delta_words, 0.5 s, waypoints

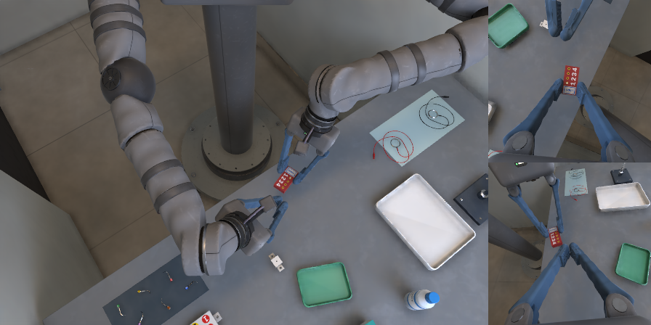R 70 799 248, 55 66 50, 67 0 -74, 1. L 106 834 342, -24 92 -31, -79 0 61, 28. Camera 1714, 0 92 40, 100 1 0

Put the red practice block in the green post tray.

R up 6 away 26 ccw 8 open 1 L right 0 close 27
